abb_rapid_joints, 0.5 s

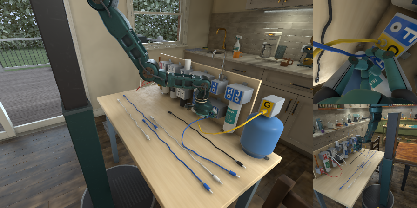R joints 36 25 59 1 -84 -36, 523 -257 103, 66 0 -75, 75 -1 66, 17, tips 0 29 107, 9 5 148, -9 5 148. Torso joints 819. Base. Camera -134 -735 579, 47 75 -46, 85 -53 0
MoveAbsJ [36.4,25.4,59.1,0.9,-84.1,-35.9], vmax, fine, tool0;
g_MoveTo 16.5;
Set_thumb [0.0,29.2,106.9];
Set_index [9.0,5.2,148.4];
Set_middle [-8.8,5.1,148.3];
Set_torso [818.8];
Set_base [0.0,0.0,0.0];

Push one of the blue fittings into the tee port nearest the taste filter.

MoveAbsJ [37.2,22.8,64.0,1.4,-84.9,-36.7], vmax, fine, tool0;
g_MoveTo 22.5;
Set_thumb [0.0,29.2,106.8];
Set_index [-13.1,-7.3,132.8];
Set_middle [13.6,-7.6,132.8];
Set_base [0.4,0.0,0.1];
